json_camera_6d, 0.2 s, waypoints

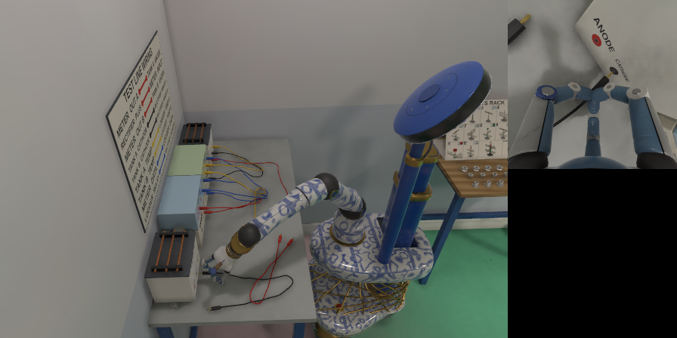R -151 373 1292, -54 64 55, -37 -77 53, 0, tips 0 -8 133, 6 3 130, -7 6 134. Base. Camera 1134, -3 -78 -63
{"arm": {"position": [-0.151, 0.373, 1.292], "rotation": [-0.753, -0.083, -0.653, -0.371, -0.766, 0.525], "gripper": 0.000, "thumb": [0.000, -0.008, 0.133], "index": [0.006, 0.003, 0.130], "middle": [-0.007, 0.006, 0.134]}, "base": [0.000, 0.000, 0.000]}

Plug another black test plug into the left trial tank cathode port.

{"arm": {"position": [-0.155, 0.373, 1.293], "rotation": [-0.744, -0.094, -0.661, -0.365, -0.772, 0.521], "gripper": 0.000, "thumb": [0.000, 0.000, 0.127], "index": [-0.001, 0.000, 0.125], "middle": [0.005, -0.003, 0.124]}, "base": [0.000, 0.000, 0.000]}
